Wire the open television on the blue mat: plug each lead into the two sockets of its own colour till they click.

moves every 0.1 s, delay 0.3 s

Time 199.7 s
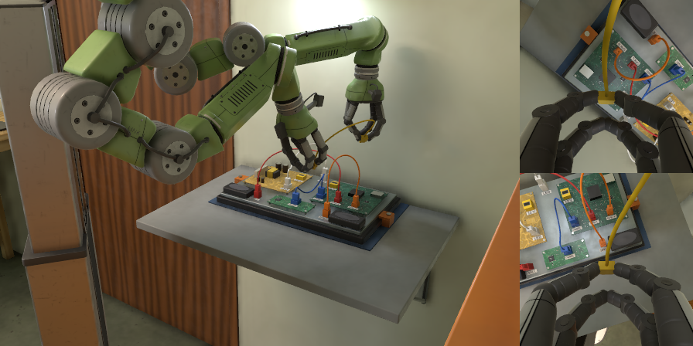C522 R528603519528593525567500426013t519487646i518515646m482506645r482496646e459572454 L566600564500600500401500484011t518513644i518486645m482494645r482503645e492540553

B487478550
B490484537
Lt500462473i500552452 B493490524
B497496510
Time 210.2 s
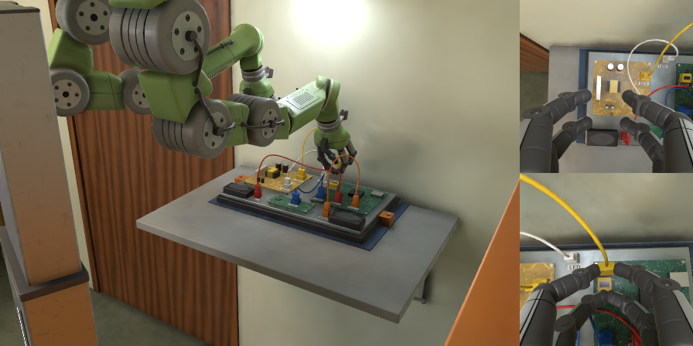C522 R555628575524590536583500445013t518487646i518515646m482506645r482497646e496569489 L502601592516595525584501446035t519525647i518475647m482475646r482525647e430565538

R494503491t501521489i500468483m500471482r500530480 L492500503
R497501495
L498499499
hold
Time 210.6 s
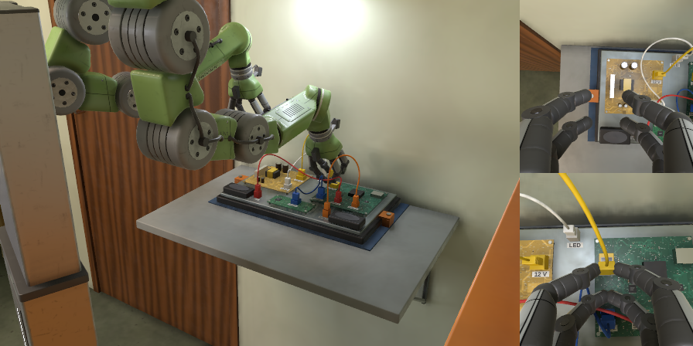C522 R550631568524590537583500445012t519487646i518515646m482506645r482497646e491574482 L495601596515596525584501446035t519525647i518475647m482475646r482525647e427567537

hold
R503502503503500498500e500498500 Le500494500
R505504507506500496500e499500499
R505505508507500495500t499523488i500465480m500468479r500533477
R503507505506500496500t499527485i500460475m500463474r500538471
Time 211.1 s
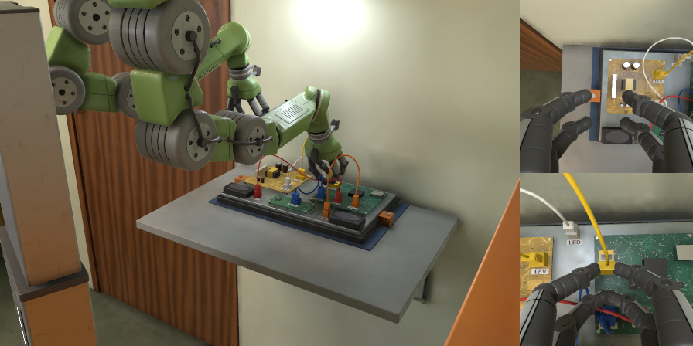C522 R549632567524590536583500445013t519487646i518515646m482506645r482496646e490575481 L494601596515596525584501446035t519525647i518475647m482475646r482525647e426567537

R503506504t500531481i500455469m500459467r500542464
R502507502502501499500
R500506500t500525486i500462477m500465476r500536473
R499506499t500520490i500468483m500471482r500530480
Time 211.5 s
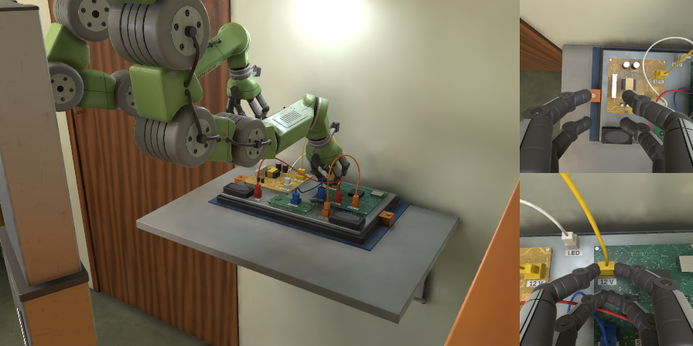C522 R551634571529585544583500445012t518487646i518515646m482506645r482497646e489576480 L494601596515596526584501446035t519525647i518475647m482475646r482525647e426566537

R501504497
R503503496t500523488i500465480m500468479r500533477
R501503498t500527485i500460475m500463474r500538471
R498503500t500531481i500455469m500459467r500542464
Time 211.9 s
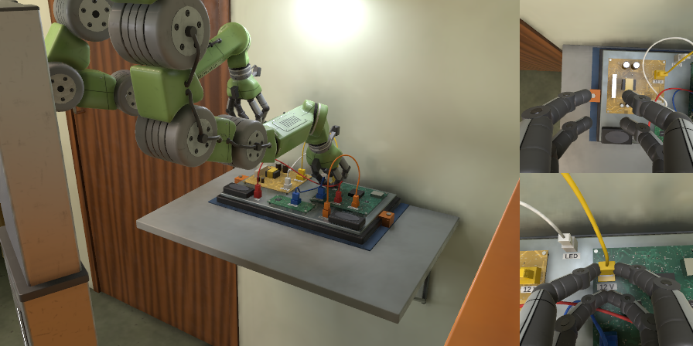C522 R552637572530584545583500444012t518487645i518515646m482506645r482497646e489577480 L494601596515596526584501446035t519525647i518475647m482475646r482525647e426565537

R495503501t500535477i500451462m500455460r500546457
R494503501t500538473i500448456m500452454r500549450
R497503498497500502500t500540469i500445449m500450447r500551443
R499504495494499504500m500450448r500551444
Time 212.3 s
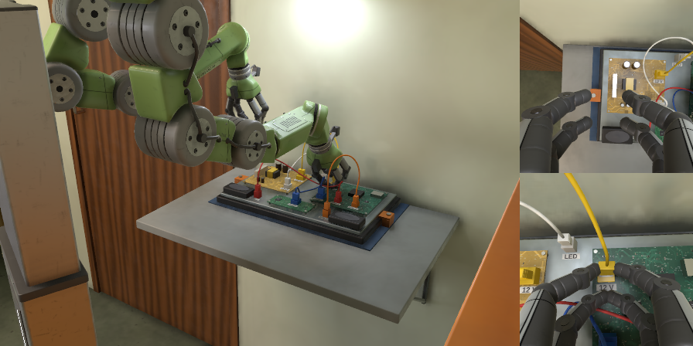C522 R552637572531584545583500444012t519487645i518515646m482506645r482497646e490577480 L494601596515596526584501446035t519525647i518475647m482475646r482525647e426566537

R499504494490499506500i500445450
R498504494487500509500t499539471
R498506495486500509500
R498507494487500508500
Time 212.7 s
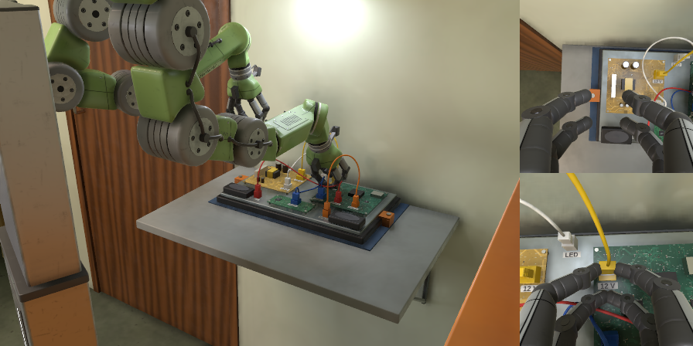C522 R552637572529586543583500444011t519489644i518516646m482505645r482497646e490576482 L495601596515596526584501446035t519525647i518475647m482475646r482525647e426566537

R499505496492500505500
R499506497
R499507497
R500506498
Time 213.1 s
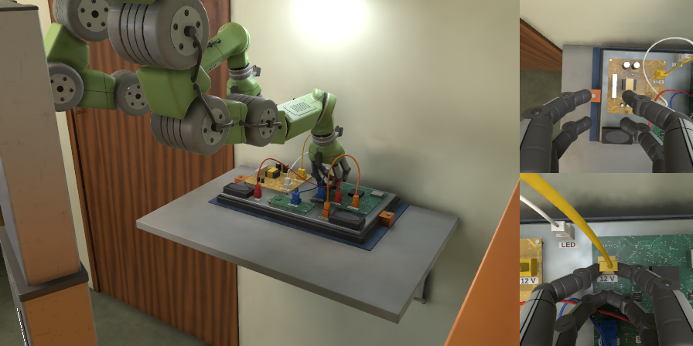C522 R551638570519594527583499445011t519489644i518516646m482505645r482497646e496568490 L494601596515596526584501446035t519525647i518475647m482475646r482525647e426566537

hold
R500507498
hold
hold
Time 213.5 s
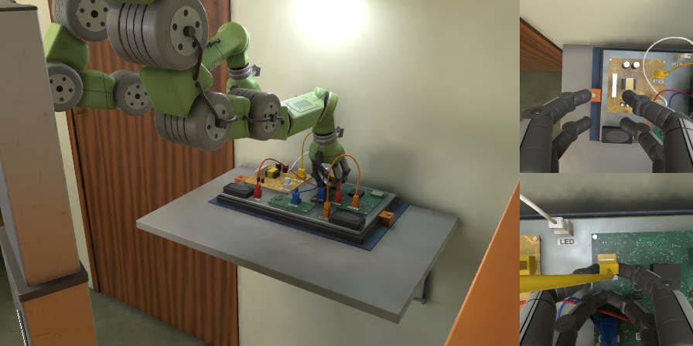C522 R551639570517595525583499445011t518489644i518516646m482505645r482497646e497566492 L494601596515595526584501446035t519525647i518475647m482475646r482525647e426566537

R500504499
R500501499
R501500501
R502501503
hold
R501504500
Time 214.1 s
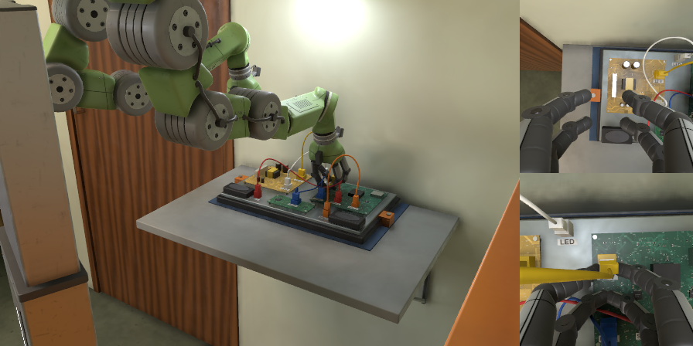C522 R551638570517595525583499445011t518489644i518516646m482505645r482497646e497566492 L494601596515596526584501446035t519525647i518475647m482475646r482525647e426566537

R500506500
R500508499
R499511498
R499514498
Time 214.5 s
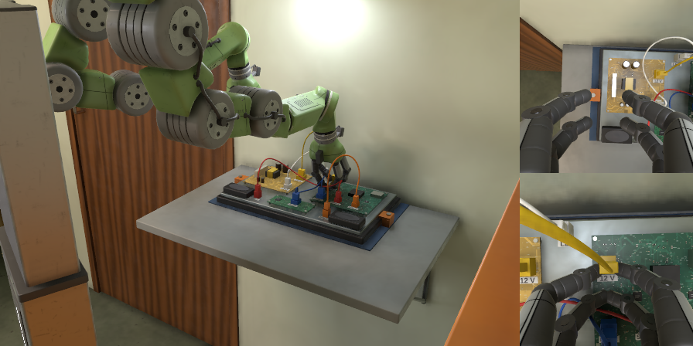C522 R551638571517595524583499445011t518489644i518516646m482505645r482497646e498565493 L494601595515595526584501446035t519525647i518475647m482475646r482525647e426566537

R499516497
R499517497
R499518497
R499518497498500502500
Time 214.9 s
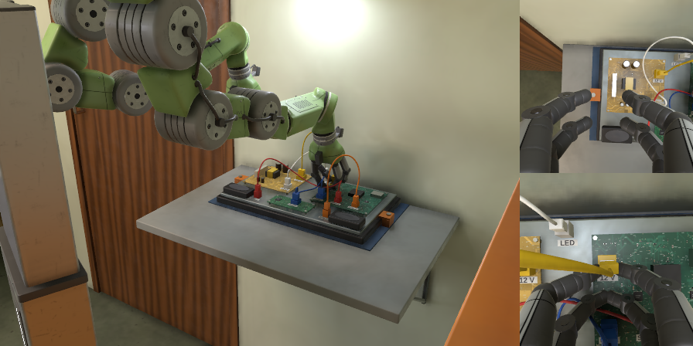C522 R551639571518595525583499444011t518489644i518516646m482505645r482497646e498566492 L494601595515595526584501446035t519525647i518475647m482475646r482525647e426565537

hold
hold
R499511498
R499506500
